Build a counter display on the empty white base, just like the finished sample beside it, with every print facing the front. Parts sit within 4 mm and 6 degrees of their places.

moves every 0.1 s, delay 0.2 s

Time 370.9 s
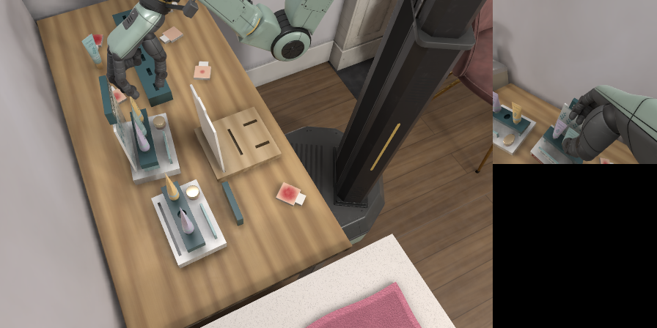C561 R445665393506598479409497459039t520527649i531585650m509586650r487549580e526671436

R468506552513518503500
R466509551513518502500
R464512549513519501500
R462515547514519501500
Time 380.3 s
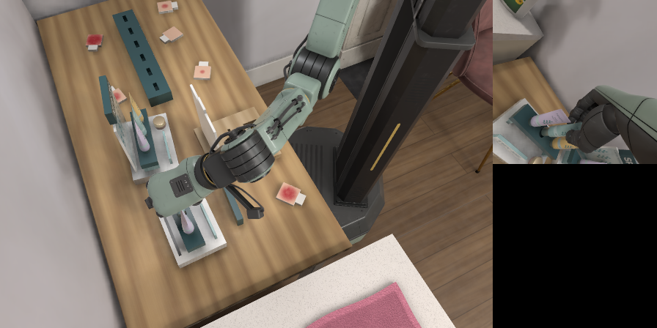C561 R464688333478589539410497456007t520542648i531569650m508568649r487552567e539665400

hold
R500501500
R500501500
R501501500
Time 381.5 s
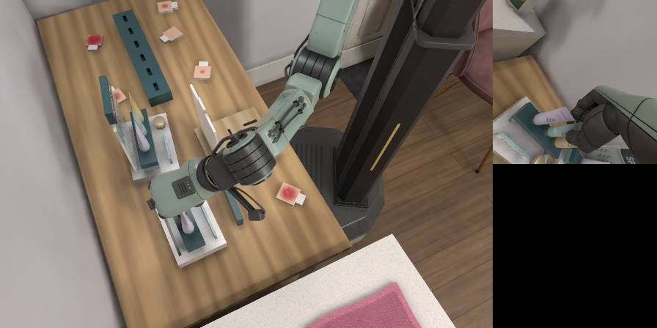C561 R465691333478589539411497455007t520542648i531569650m508568649r487552567e540666401

R500506500500499500500
R500508500
R500507501500499500500
hold
R500501500
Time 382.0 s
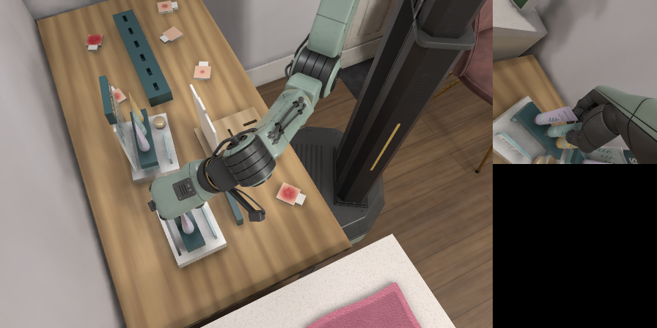C561 R465693333477589539411497455007t520542648i531569650m508568649r487552567e540666401

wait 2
Rt501505498i499497499m500498499
Rt501500500i500501500m500499500
Rt500499500m500501500
R500500500i500501500
Rt500499500i500501500m500502500
Ri500502500
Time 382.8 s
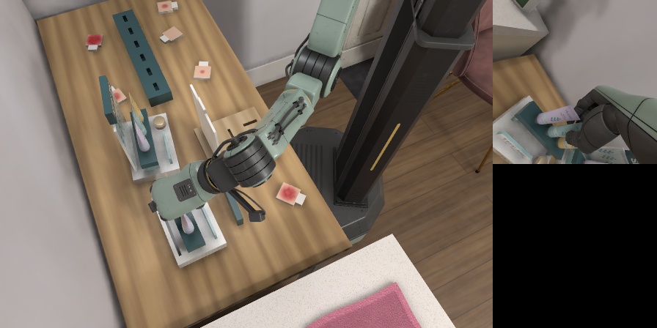C561 R465694333477589539411497454010t519540649i531570650m509569650r487552567e540666402

Rt500495500i500505500m500506500r500500501
Rt500492500i500508500m500509500r500498505
Rt500493500i500507500r500499506
Rt500496500r500499506
Rt500499500r500499506
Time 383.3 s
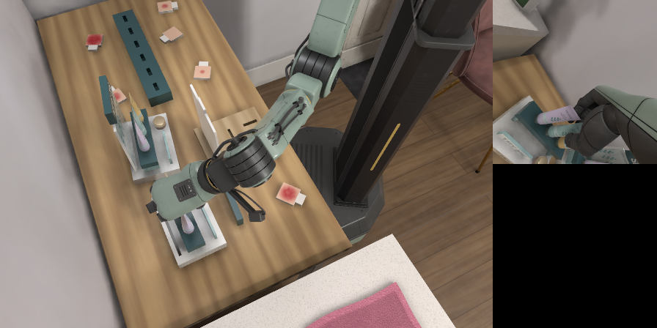C561 R465694333477589539411497454023t519535649i531577650m509577650r487550570e540666402

Rr500499506
Rr500499504
Rr500499502
R500495500
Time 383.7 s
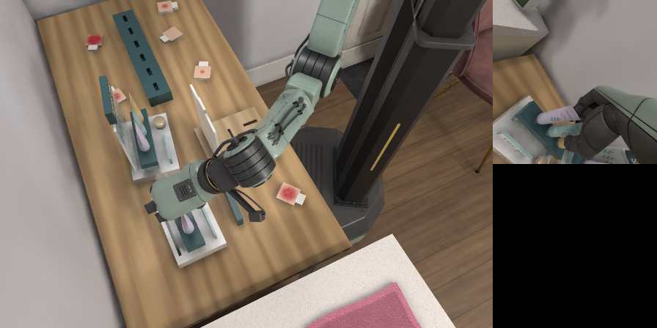C561 R465694333477589539411497454028t519532649i531579650m509579650r487549577e540666402

R500487500r500500501
R500479500
R500473500
R500474504499500499500
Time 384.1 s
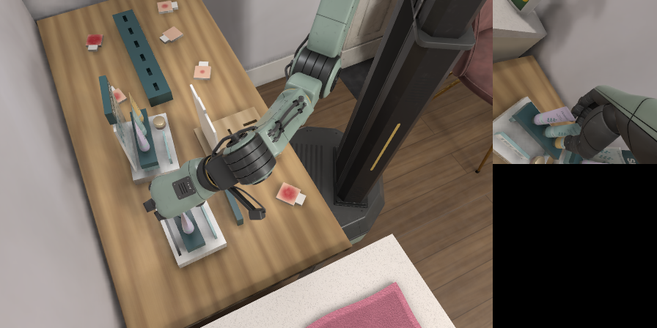C561 R465690333477589539411497454028t519532649i531579650m509579650r487548579e540666401

R500479509496500497500
R500482518492501495500
R501481530487501493500
R502479540483501490500
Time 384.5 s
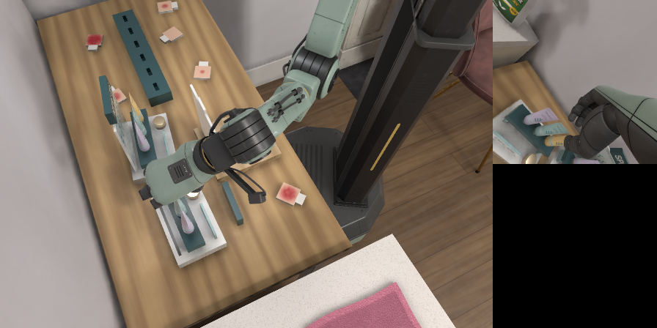C561 R465680336480592535411498454028t519532649i531579650m509579650r487549580e538665400

R503478546481501488500
R504479547480502488500
R506483544480502489500
R507487541481501489500
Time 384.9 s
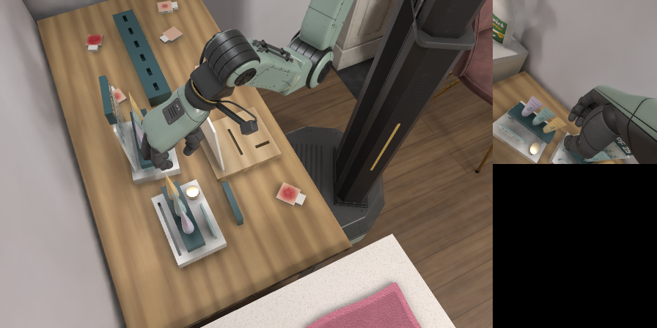C561 R467671352495599509410499456028t519532649i531579650m509579650r487549580e536670412

R507492538482501489500
R507495536483501490500
R508499535484501491500
R509503535485501491500
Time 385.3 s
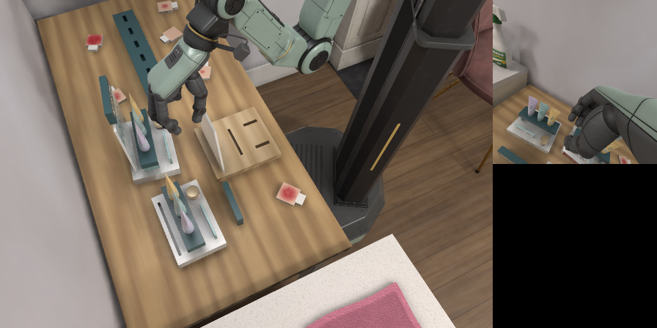C561 R470665369510597480410500457028t519532649i531579650m509579650r487549580e537674427

R509507534487501492500
R508509528491501495500
R506510519494501497500
R502506509497500498500
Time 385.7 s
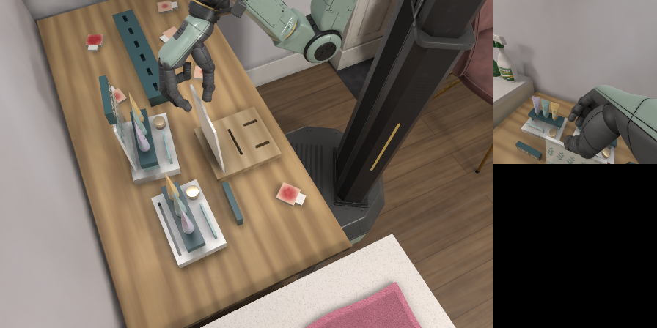C561 R475666383521589459409502458028t519532649i531579650m509579650r487549580e546677439

hold
hold
hold
R500507500t500501500i500499500m500499500
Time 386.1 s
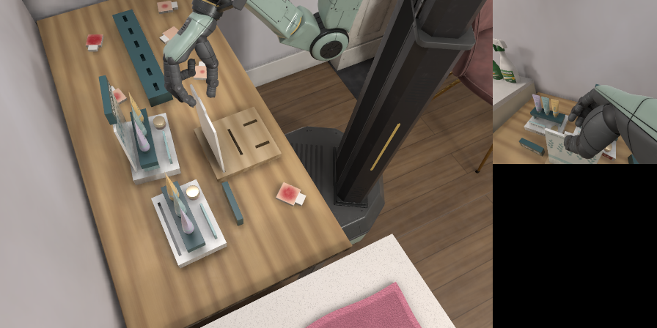C561 R476668386523586455409502458028t519532649i531579650m509579650r487549580e551678442

R500514500t500504500i500498500m500498500r500500499
R500517500t500501500i500499500m500499500r500499500
R501517501
R500515501i500501500m500501500
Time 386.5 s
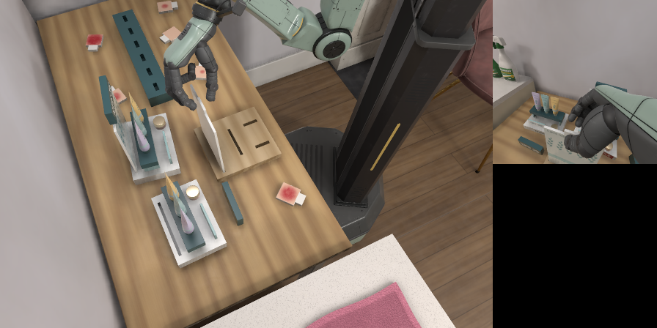C561 R476672386523587455409502458025t519534649i531578650m509578650r487549579e553678443

R500511500
R500506500r500501500
hold
hold
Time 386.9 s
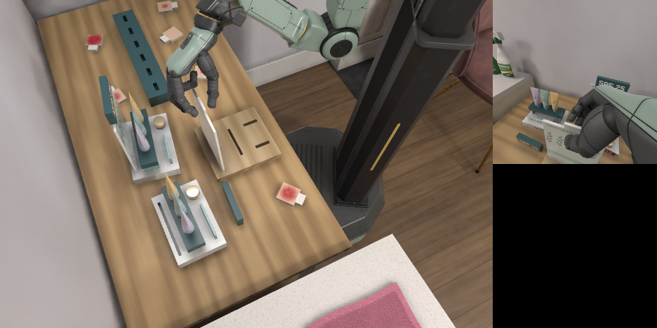C561 R476678386523586455409502458026t519534649i531579650m509579650r487548580e558678444

R501500500
Rt500501500i500498500m500498500
Rt500505500i500495500m500495500
hold
Rt500504500i500495500m500495500
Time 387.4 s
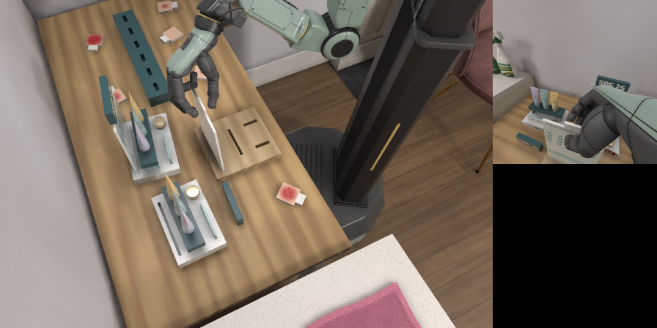C561 R476678386523587455409502458026t519534649i531579650m509579650r487549580e558678444

Rt500504500i500495500m500495500
Rt500504500i500495500m500495500
Rt500504500i500495500m500495500
Rt500504500i500495500m500495500
